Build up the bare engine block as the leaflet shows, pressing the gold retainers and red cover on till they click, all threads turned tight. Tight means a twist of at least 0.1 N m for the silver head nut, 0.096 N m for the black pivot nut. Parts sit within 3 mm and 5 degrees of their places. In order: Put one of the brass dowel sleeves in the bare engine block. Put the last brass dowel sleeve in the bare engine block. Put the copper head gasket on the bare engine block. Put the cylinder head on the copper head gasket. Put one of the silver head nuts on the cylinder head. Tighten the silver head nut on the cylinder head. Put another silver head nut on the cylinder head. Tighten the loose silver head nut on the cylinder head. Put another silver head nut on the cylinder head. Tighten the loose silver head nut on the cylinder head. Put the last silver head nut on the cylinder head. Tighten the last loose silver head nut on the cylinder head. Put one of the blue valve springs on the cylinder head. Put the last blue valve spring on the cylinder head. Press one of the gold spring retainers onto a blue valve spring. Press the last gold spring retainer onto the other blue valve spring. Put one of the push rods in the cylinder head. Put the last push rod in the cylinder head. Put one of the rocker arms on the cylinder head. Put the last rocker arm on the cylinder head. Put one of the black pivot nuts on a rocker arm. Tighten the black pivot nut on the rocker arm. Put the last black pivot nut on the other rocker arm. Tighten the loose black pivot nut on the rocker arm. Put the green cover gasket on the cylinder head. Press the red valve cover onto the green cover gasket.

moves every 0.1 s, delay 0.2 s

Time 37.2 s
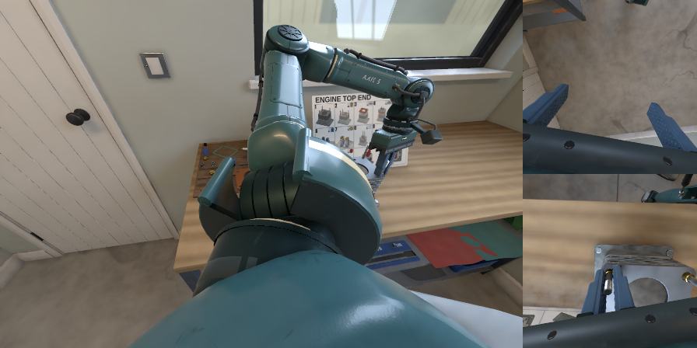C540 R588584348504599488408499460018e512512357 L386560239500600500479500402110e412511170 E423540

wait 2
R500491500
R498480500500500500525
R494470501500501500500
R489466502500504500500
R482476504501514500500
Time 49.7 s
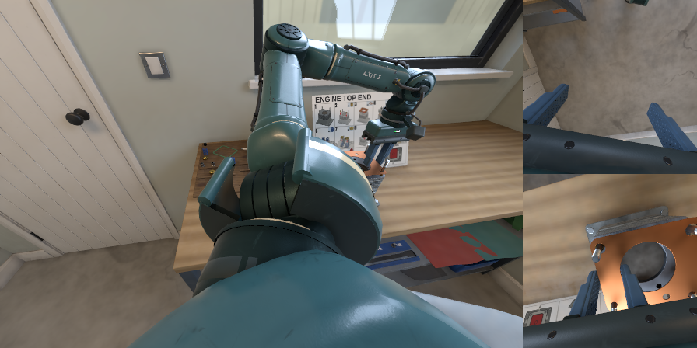C540 R585582357499600500401499484031e512511357 L386560239500600500479500402110e412511170 E423540

hold
R500500500498499498500
R500501500495499495500
R500502500495500495500
R500503500497500498500
R500503500
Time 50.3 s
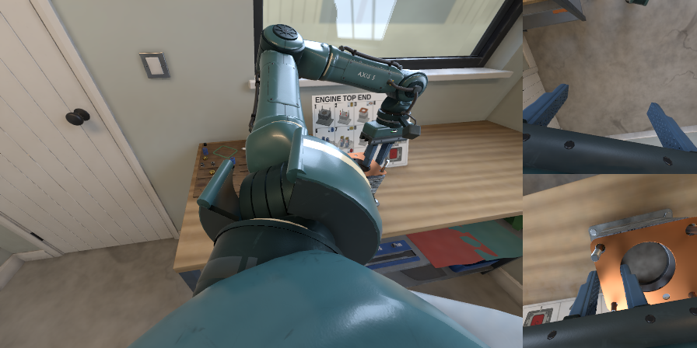C540 R586582357506600494401505484030e509512357 L386560239500600500479500402110e412511170 E423540

R500502500
R500502500
R500500500
hold
hold
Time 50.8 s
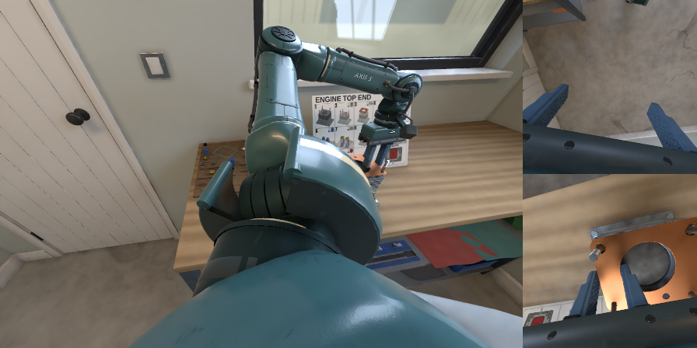C540 R586583357505600494401504483031e509512357 L386560239500600500479500402110e412511170 E423540

hold
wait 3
R500499500
R500498500501501500500
hold
R500500500
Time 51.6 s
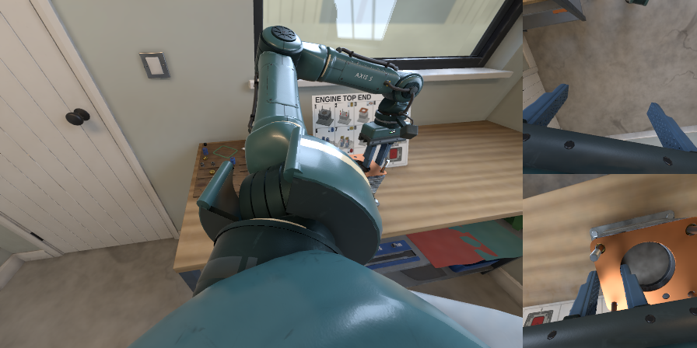C540 R586583357505600494401504484031e509512357 L386560239500600500479500402110e412511170 E423540

R500502500
hold
R500502500
hold
R500499500
